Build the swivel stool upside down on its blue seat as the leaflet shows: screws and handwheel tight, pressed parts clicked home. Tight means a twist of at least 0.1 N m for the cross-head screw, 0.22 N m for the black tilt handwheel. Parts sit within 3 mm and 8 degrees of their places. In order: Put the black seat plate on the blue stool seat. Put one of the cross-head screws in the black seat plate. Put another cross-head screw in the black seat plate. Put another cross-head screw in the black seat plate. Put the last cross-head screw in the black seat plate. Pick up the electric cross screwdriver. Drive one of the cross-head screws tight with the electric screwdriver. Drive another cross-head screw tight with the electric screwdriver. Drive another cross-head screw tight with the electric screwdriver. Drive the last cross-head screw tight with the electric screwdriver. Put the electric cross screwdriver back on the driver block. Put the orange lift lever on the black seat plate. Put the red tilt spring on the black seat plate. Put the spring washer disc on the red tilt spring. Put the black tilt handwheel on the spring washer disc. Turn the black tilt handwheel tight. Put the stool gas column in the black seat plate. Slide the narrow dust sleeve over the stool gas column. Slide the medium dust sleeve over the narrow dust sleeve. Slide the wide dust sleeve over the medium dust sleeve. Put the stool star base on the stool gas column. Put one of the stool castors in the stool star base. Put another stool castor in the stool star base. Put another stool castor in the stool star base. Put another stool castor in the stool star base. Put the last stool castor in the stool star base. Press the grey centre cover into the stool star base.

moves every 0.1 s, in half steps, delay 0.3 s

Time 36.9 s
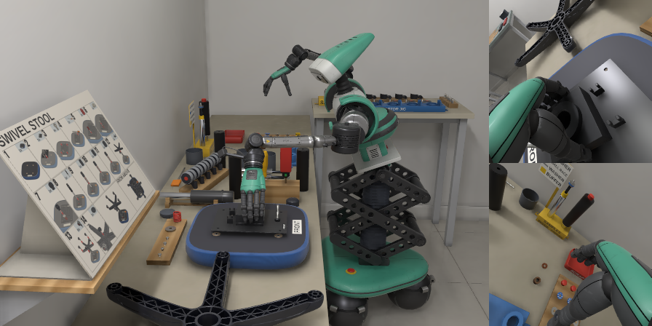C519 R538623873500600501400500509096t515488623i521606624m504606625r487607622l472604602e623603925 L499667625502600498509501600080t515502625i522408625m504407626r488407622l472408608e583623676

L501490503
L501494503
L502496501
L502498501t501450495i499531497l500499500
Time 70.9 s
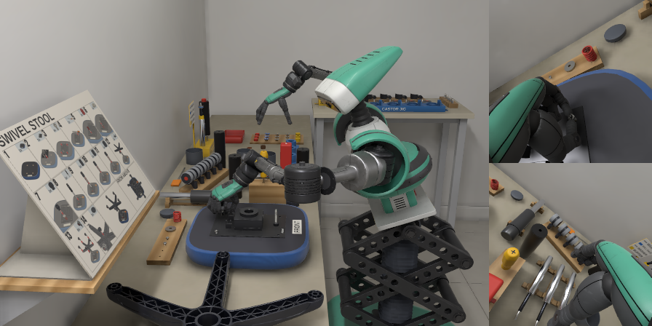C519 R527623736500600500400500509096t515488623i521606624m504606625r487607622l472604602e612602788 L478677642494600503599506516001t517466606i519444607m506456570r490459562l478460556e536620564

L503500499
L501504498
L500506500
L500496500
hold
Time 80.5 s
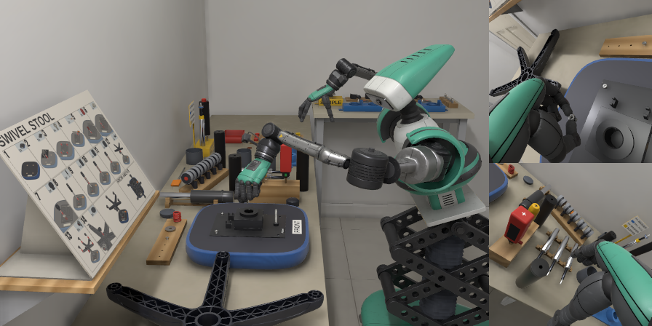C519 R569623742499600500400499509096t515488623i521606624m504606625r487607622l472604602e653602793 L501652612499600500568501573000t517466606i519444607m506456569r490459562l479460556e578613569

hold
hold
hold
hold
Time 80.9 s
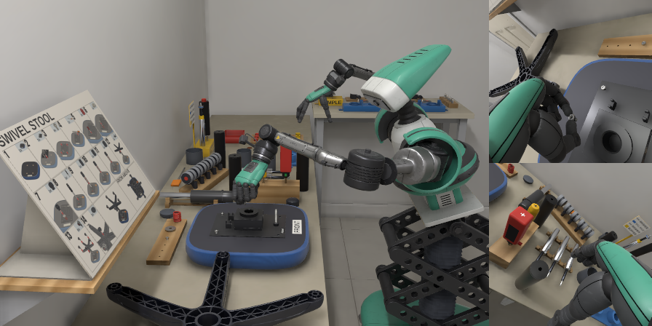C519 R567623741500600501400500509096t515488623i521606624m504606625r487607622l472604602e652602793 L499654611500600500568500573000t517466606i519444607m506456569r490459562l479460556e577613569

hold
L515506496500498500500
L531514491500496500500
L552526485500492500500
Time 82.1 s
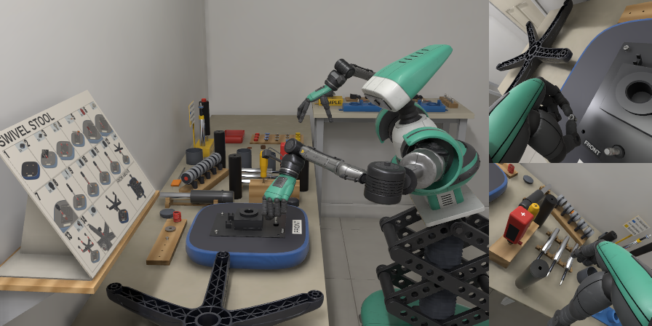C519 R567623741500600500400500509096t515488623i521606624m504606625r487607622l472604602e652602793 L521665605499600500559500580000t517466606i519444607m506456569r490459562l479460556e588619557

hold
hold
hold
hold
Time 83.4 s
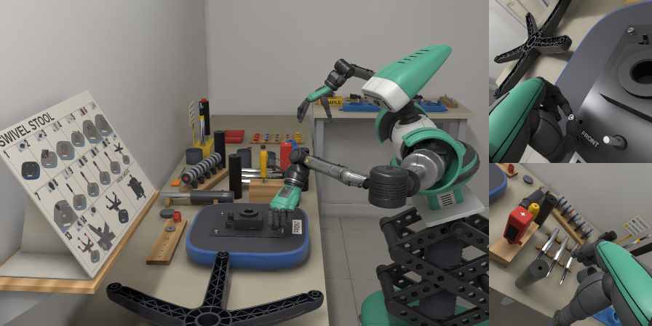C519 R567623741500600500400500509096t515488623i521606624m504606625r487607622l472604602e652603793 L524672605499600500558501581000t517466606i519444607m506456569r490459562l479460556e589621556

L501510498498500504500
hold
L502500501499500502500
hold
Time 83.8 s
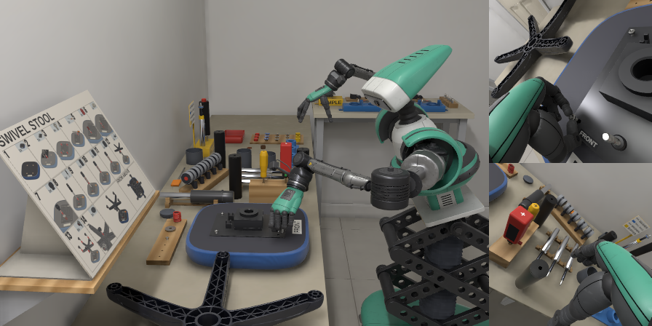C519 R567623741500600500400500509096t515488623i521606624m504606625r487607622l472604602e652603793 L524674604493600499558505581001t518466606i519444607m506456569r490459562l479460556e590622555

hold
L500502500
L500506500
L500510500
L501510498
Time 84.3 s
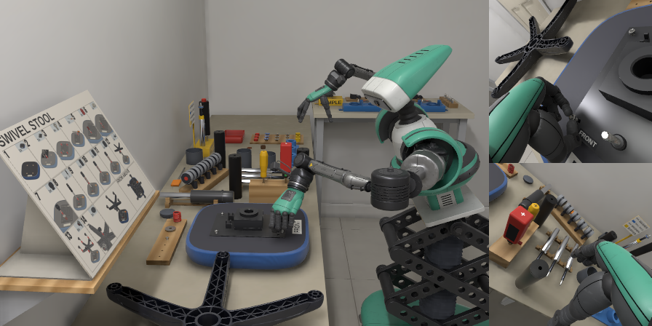C519 R567623741500600500400500509096t515488623i521606624m504606625r487607622l472604602e652603793 L524674604492600498558506581001t518466606i519444607m506456569r490459562l479460556e590622555

L501508498
L500508500
L500506500
hold
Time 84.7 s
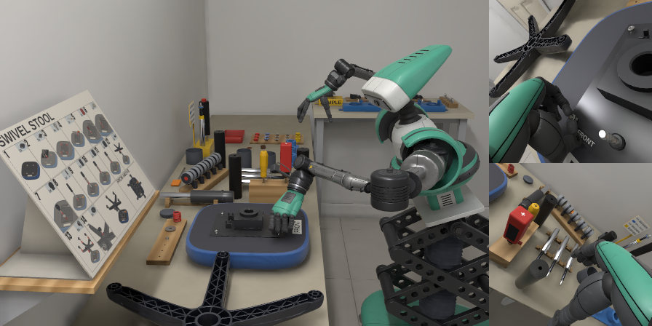C519 R567623741500600500400500509096t515488623i521606624m504606625r487607622l472604602e652603793 L524676604492600498558506581001t518466606i519444607m506456569r490459562l479460556e590623555

hold
hold
L500500500
L500504500
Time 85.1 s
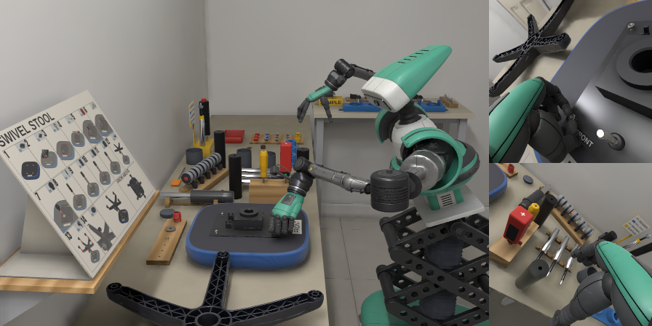C519 R567623741500600500400500509096t515488623i521606624m504606625r487607622l472604602e652603793 L524678604492600498558506581001t518466606i519444607m506456569r490459562l479460556e590623555

L500506500
L500506500
L500500500
hold
hold
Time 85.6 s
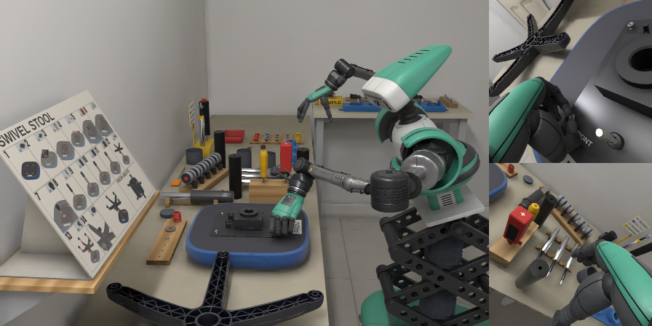C519 R567623742500600500400500509096t515488623i521606624m504606625r487607622l472604602e652603793 L524678604492600498558506581000t518466606i519444607m506456569r490459562l479460556e590623555

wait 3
L500496500t499500500
L500490500t499500500i500501500
L500476500t500501500i500499500
L498462499t501502500i500498500
L484450497501502498500t501505500i499493500m500500501r500500501l500500501
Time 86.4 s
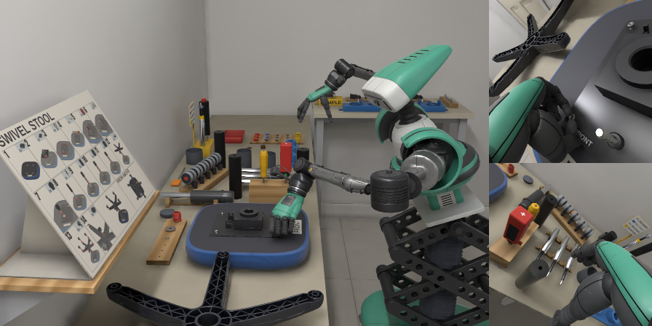C519 R567623741500600500400500509096t515488623i521606624m504606625r487607622l472604602e652603793 L524678604492600498558506581001t518466606i519444607m506456569r490459562l479460556e590623555

L465444494501506498500t500506500i499491500m500500502r500500502l500500502
L437446492501510498500t500503500
L417454489499512497500m500500502r500500502e473480525
L415460488499512497500m500500503r500500502l500501501e472482526
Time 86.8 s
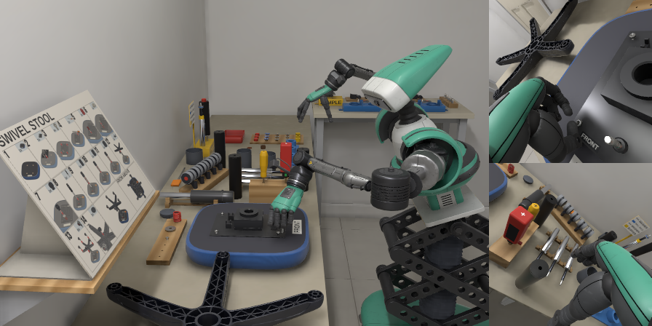C519 R567623741500600500400500509096t515488623i521606624m504606625r487607622l472604602e652603793 L522671604493600499558505581004t518468606i519442607m506456570r490459562l479460556e590621555

L425466491501512498500e474486525
L444476493501508498500
L465484494500506500500r500500501l500500501
L483492498
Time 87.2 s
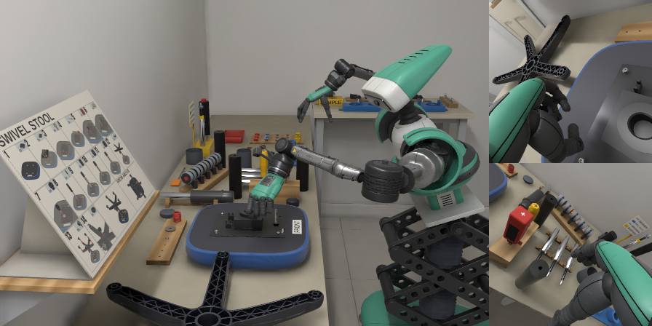C519 R567623741500600501400500509096t515488623i521606624m504606625r487607622l472604602e652603793 L507660602496600499565504576011t518471606i518435607m506457572r490460564l479460558e585618559

L494496499
hold
hold
hold
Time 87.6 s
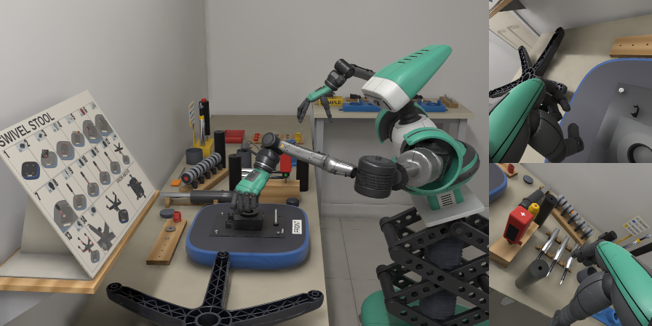C519 R567623741500600501400500509096t515488623i521606624m504606625r487607622l472604602e652602793 L498657601497600500568502573011t518471606i518435607m506457574r490460566l478461559e582616563

B503498500
B510495500
B517491500
B523488500
B528485500
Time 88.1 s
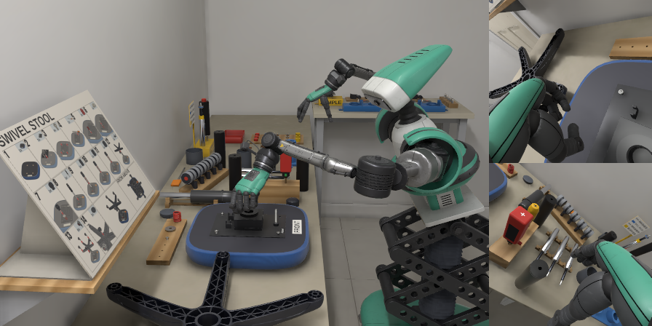C519 R567623742500600501400500509096t515488623i521606624m504606625r487607622l472604602e652602793 L498656601496600500568503573011t518471606i518435607m506457574r490460566l478461560e582616563

B532483499
B534482499
B536481500
B536481500
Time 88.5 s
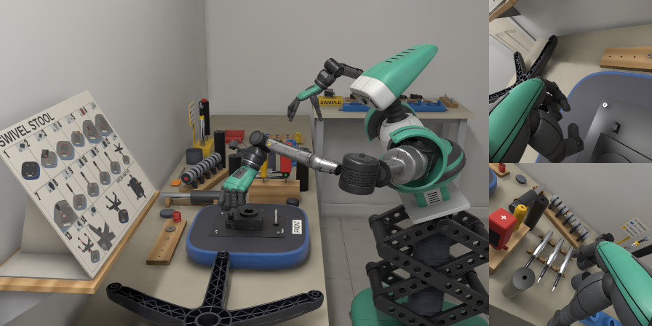C519 R556623748500600501400500509096t515488623i521606624m504606625r487607622l472604602e643603799 L488657608496600500568503573011t518471606i518435607m506457574r490460566l478461560e573616569

B535482499
B532483499
B528485500
B523488500
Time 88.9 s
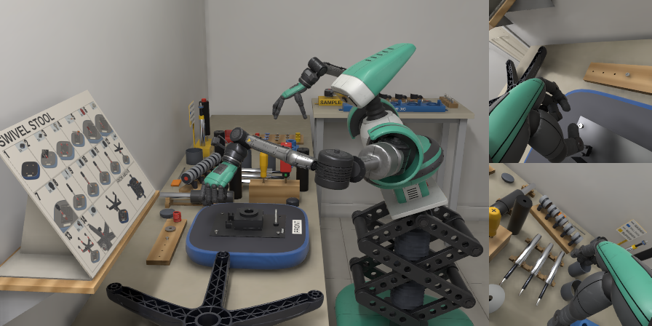C519 R542623758500600500400500509096t515488623i521606624m504606625r487607622l472604602e629602809 L473657618496600500568503573011t518471606i518435607m506457574r490460566l478461560e558616578

B517491500
B510494500
L504498497
hold
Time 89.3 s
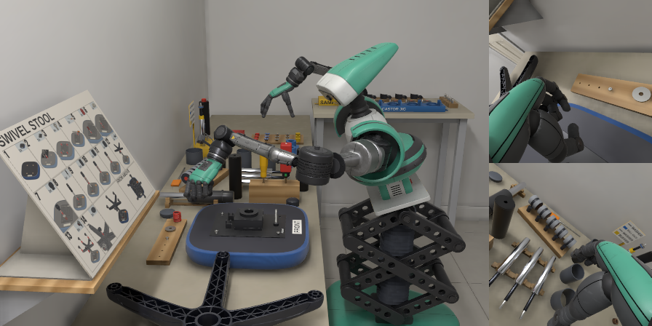C519 R531624766500600500400500509096t515488623i521606624m504606625r487607622l472604602e617602816 L462657625497600500568503573011t518471606i518435607m506457574r490460566l478461560e547616586

hold
hold
hold
hold
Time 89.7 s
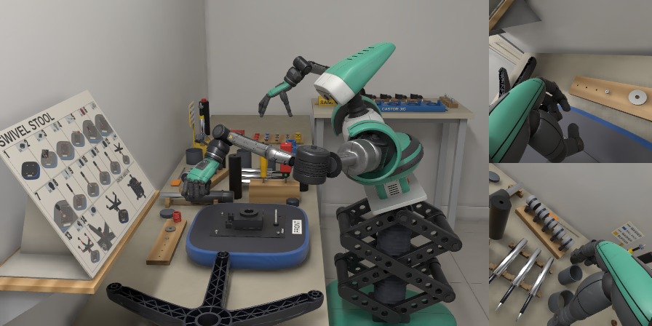C519 R530623767500600500400500509096t515488623i521606624m504606625r487607622l472604602e615602818 L461656626496600500568503573011t518471606i518435607m506457574r490460566l478461560e544616588

hold
L498498499
L484500497500502500500
L463500493501506498500
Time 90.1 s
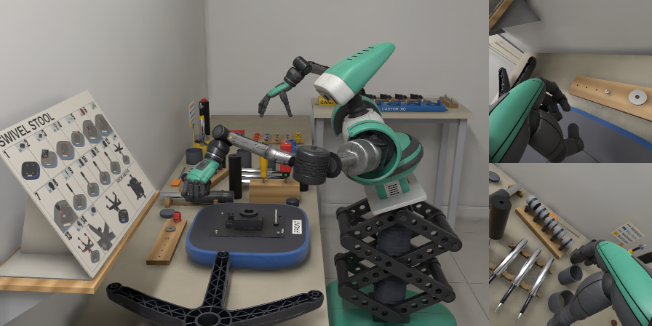C519 R530623767500600500400500509096t515488623i521606624m504606625r487607622l472604602e615602818 L460657626496600500568503573011t518471606i518435607m506457574r490460566l478461560e544616588

L437500492499510497500
L417504489499512497500
L411520486499514497500
L417542487501514498500
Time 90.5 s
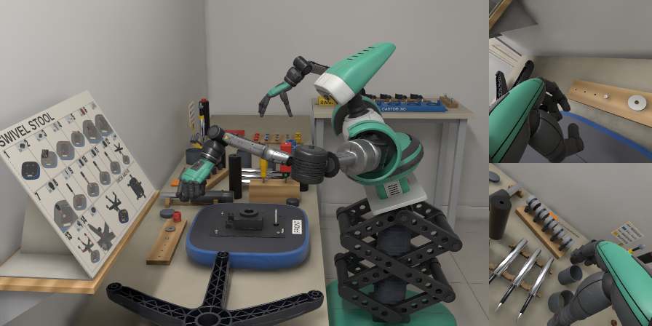C519 R530623767500600500400500509096t515488623i521606624m504606625r487607622l472604602e615602818 L455657625498600500571502571011t518471606i518435607m506457574r490460566l478461560e543617589

L444570491e477522533
L474590494e488528516
L493592497
L498580499499500502500
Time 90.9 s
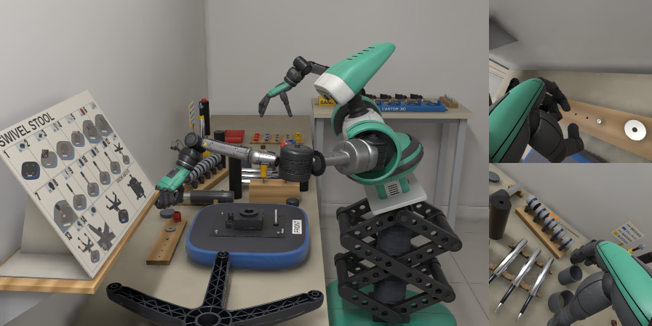C519 R530623767500600501400500509096t515488623i521606624m504606625r487607622l472604602e615602818 L437663623501600500577499564011t518471606i518435607m506457574r490460566l478461560e535619600

L500560500
L502538501
L500518500
hold
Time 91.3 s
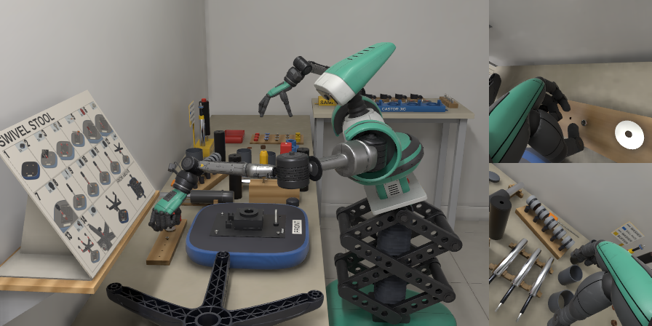C519 R530623766500600501400500509096t515488623i521606624m504606625r487607622l472604602e615602818 L435681622500600500577500564011t518471606i518435607m506457574r490460566l478461560e533625602

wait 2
L503502499t500499500i500501500
L503504499t500498499m500500498r500500498l501500498
L500508500t500499500m499500500r499500500l501500500
L499510502t500498500i500501500m500500499r500500499l500500499
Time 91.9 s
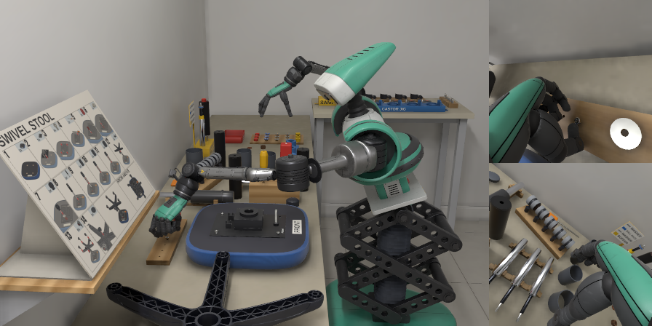C519 R530623767500600500400500509096t515488623i521606624m504606625r487607622l472604602e615602818 L435685622500600500577500564011t518471606i518435607m506457574r490460566l478461560e533628603

L500510500m500500498r500500498l500500499
L500508500t499500500m500500501r500500501l500500501
L500506500t499499499i500502499m500500501r500500501l501500500
L500508500t500501500i500500501m500500502l500500501
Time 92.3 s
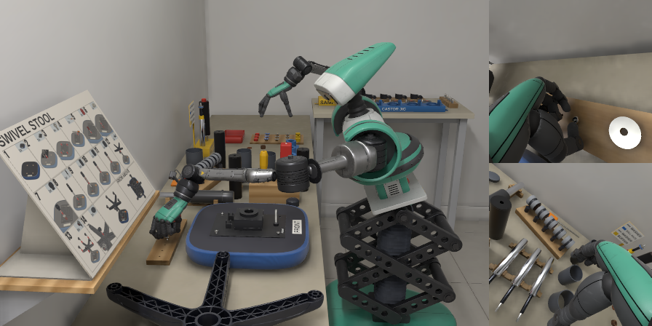C519 R530623767500600500400500509096t515488623i521606624m504606625r487607622l472604602e615602818 L435687622500600500577500564009t518470606i518436607m506457573r490460565l479461559e533628603

L500508500
L500508500t500501501i500500501
L500508500
L502510501
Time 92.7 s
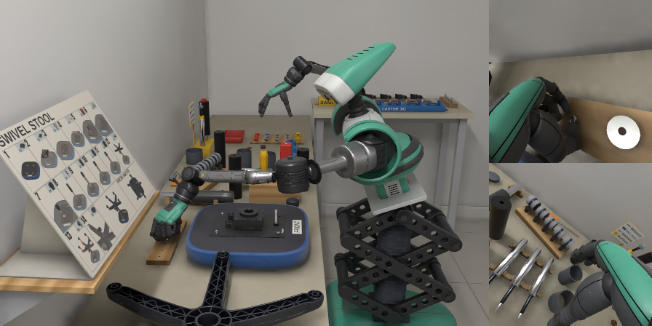C519 R530623767500600500400500509096t515488623i521606624m504606625r487607622l472604602e615602818 L435688622500600500577500564007t517469606i518437607m506457573r490460566l479461559e533629603

L502498501
hold
hold
hold
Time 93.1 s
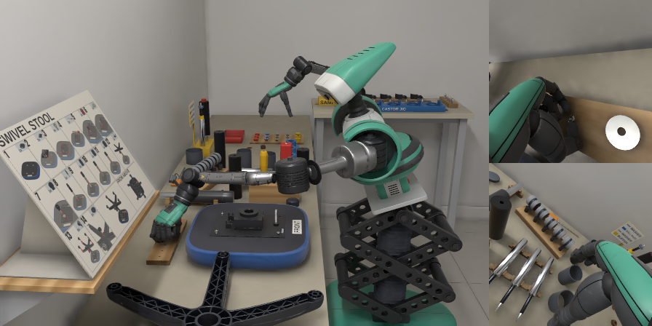C519 R530623767500600500400500509096t515488623i521606624m504606625r487607622l472604602e615602818 L435690622499600500577500564008t518470607i518437607m506457574r490460566l478461559e533630603

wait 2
Lt500496500i500504500
Lt500495500i501505500
Li501505500
Lt500497500i501505500
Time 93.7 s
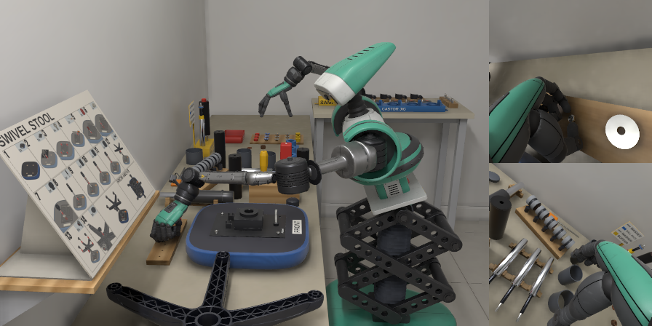C519 R530623767500600500400500509096t515488623i521606624m504606625r487607622l472604602e615602818 L435689622500600500577500564008t518470607i518437608m506457574r490460566l478461559e533630603

Lt500503500i500505500
Lt500503499i500501499
Lt500500498i500501498m500500499r500500499
L500502500m500500498r500500498l501500498
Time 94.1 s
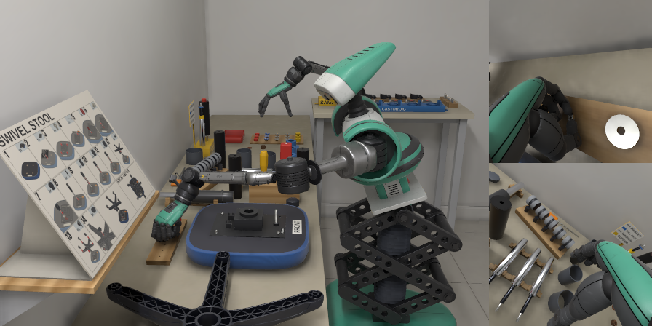C519 R530623767500600500400500509096t515488623i521606624m504606625r487607622l472604602e615602818 L435689622500600500577500564001t518466607i519442608m506457574r490460566l478461559e533630603

Li500502500m500500497r500500497
Lt500499500m500500497l500500497
L500502500
Lt500499500r500499499
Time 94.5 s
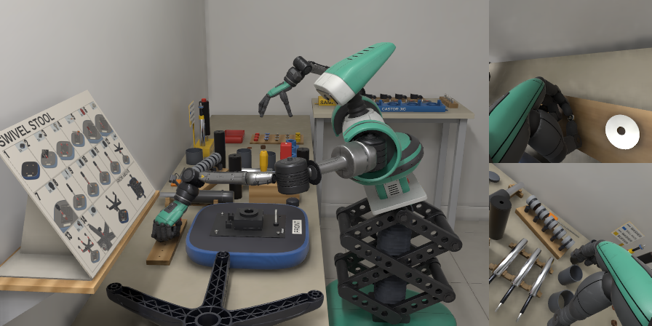C519 R530623767500600500400500509096t515488623i521606624m504606625r487607622l472604602e615602818 L435690622500600500577500564002t517467606i519444607m506457573r490460565l479461559e533630603

Lm500500499
L502502501
hold
hold
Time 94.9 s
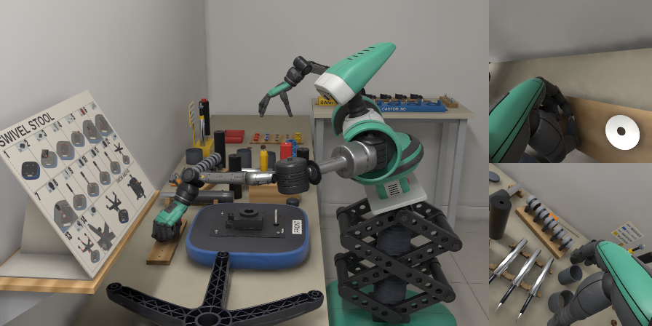C519 R530623767500600500400500509096t515488623i521606624m504606625r487607622l472604602e615602818 L435689622500600500577500564001t517466606i519444608m506457570r490460562l478461556e533630603

hold
hold
L500490500
L500478500
L501462498t500499500i500503499
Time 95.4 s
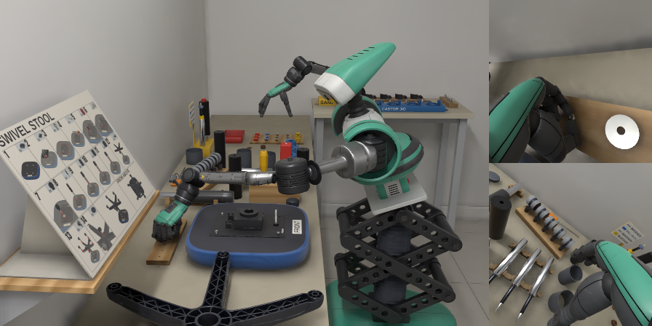C519 R530623767500600500400500509096t515488623i521606624m504606625r487607622l472604602e615602818 L435689622500600500577500564001t517466606i519444608m506457569r490459562l478461556e533630603

L507450499
L523436498
L542426496
L554422495e534466452
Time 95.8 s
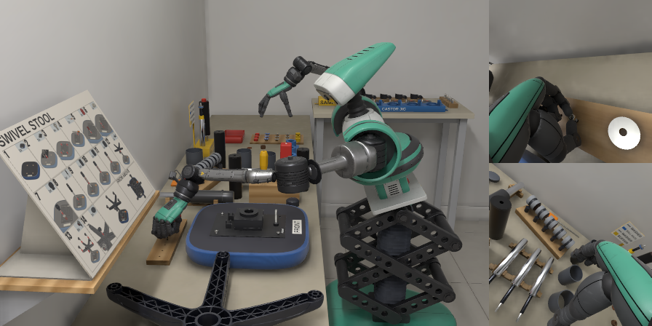C519 R530623767500600500400500509096t515488623i521606624m504606625r487607622l472604602e615602818 L435685622500600500577500564001t517466606i519444608m506457569r490459562l478461556e533628603

L558422495
L558422495
L556424494
L551432496
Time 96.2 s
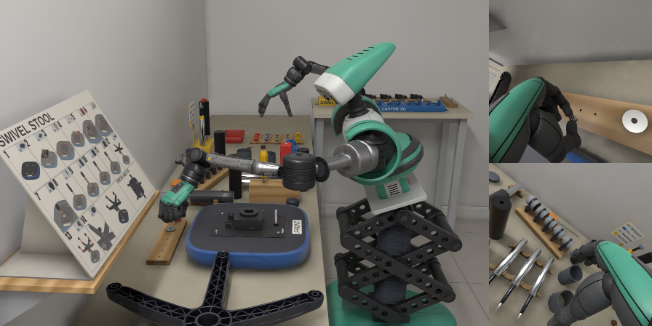C519 R530623767500600500400500509096t515488623i521606624m504606625r487607622l472604602e615602818 L443671621499600500577501564000t517466607i519445608m506457569r490459562l478461556e538623595

L544442497
L532456498
L521472499
L512486499
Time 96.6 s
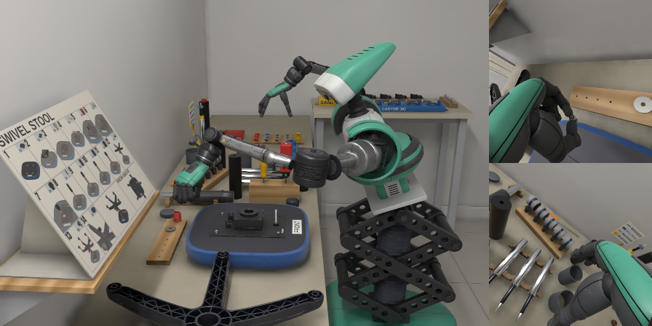C519 R530623767500600500400500509096t515488623i521606624m504606625r487607622l472604602e615602818 L455655620499600500577501564000t517466607i519445608m506457569r490459562l478461556e545618587

hold
hold
hold
B496499500
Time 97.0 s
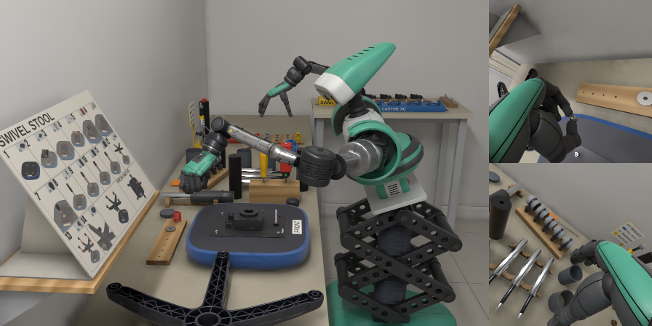C519 R530623767500600500400500509096t515488623i521606624m504606625r487607622l472604602e615602818 L460648620500600500577500564000t517466607i519445608m506457569r490459562l478461556e547617585

B486496500
B471493500
B458490500
B449487500
B445486500
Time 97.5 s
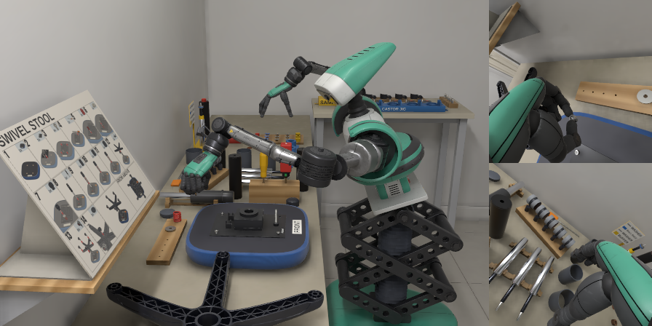C519 R531624767501600501400501509096t515488623i521606624m504606625r487607622l472604602e617602818 L461649620501600500577500564000t517466607i519445608m506457569r490459562l478461556e550617585

B446486501
B453488501
B464491500
B478495500
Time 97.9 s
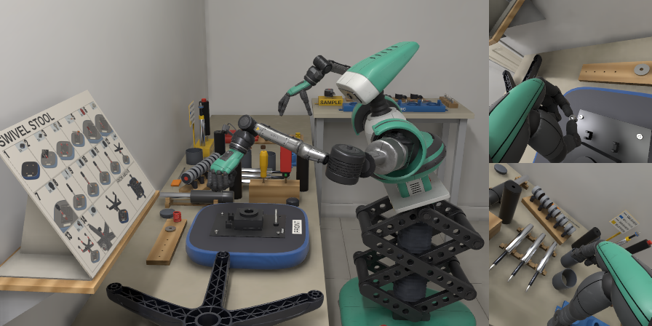C519 R553623770500600501400500509096t515488623i521606624m504606625r487607622l472604602e638602821 L483648623500600500577500564000t517466607i519445608m506457569r490459562l478461556e571616588

hold
hold
hold
hold
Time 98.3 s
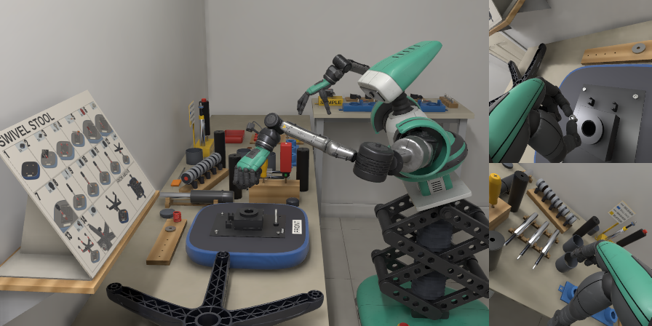C519 R571623773500600500400499509096t515488623i521606624m504606625r487607622l472604602e655602824 L501648626499600500577501564000t517466607i519445608m506457569r490459562l478461556e587616591

hold
hold
hold
hold
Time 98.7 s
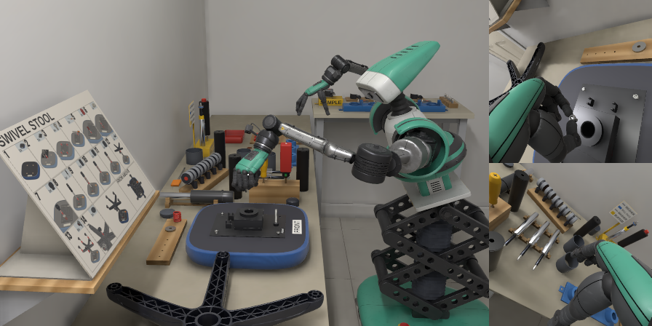C519 R569623772500600500400500509096t515488623i521606624m504606625r487607622l472604602e654602824 L499649625500600500577500564000t517466607i519445608m506457569r490459562l478461556e587617591

hold
hold
L516508508500496500500
L533520514500490500500
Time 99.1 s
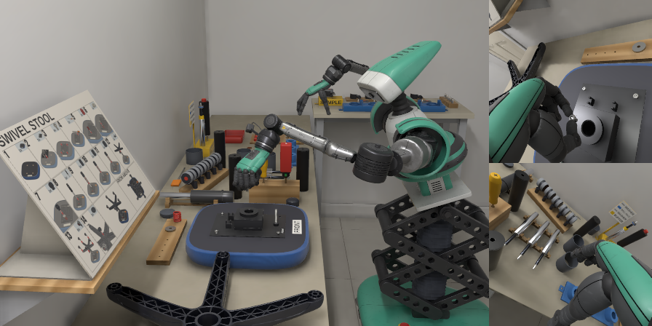C519 R569623772500600500400500509096t515488623i521606624m504606625r487607622l472604602e655602824 L500649625500600500577500564000t517466607i519445608m506457569r490459562l478461556e587617591

L555536524500484500500
L571546532501480498500
L580552536501478498500
L581554534501476498500
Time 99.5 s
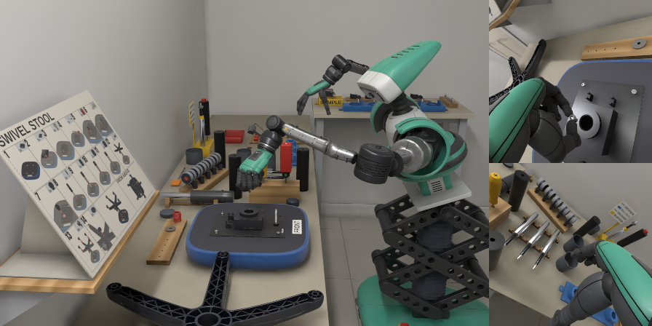C519 R569623772500600500400500509096t515488623i521606624m504606625r487607622l472604602e655602824 L503651627500600500575500566000t517466607i519445608m506457569r490459562l478461556e588617590

L569554531501480498500e504508495
L551550522501486498500e500508500
L527542513
L509536504
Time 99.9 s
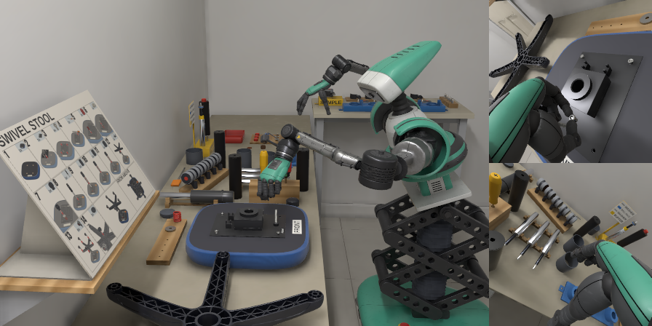C519 R569623772500600500400500509096t515488623i521606624m504606625r487607622l472604602e655602824 L519661634499600500563500577000t517466607i519445608m506457569r490459562l478461556e590621588

L500520500
hold
hold
hold
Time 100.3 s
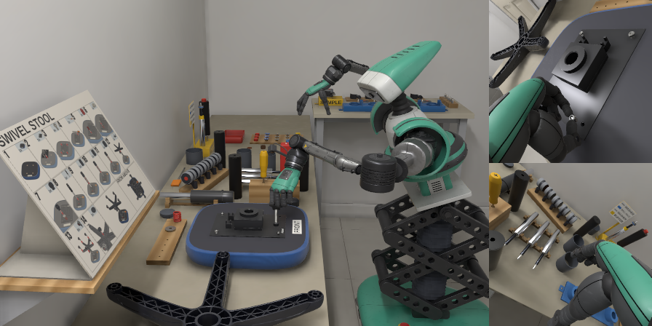C519 R569623772500600500400500509096t515488623i521606624m504606625r487607622l472604602e655602824 L526671637500600500558500581000t517466607i519445608m506457569r490459562l478461556e591623587

L503502499499498502500
L504506500499498506500
L504508500501500507500
L504506500503500508500
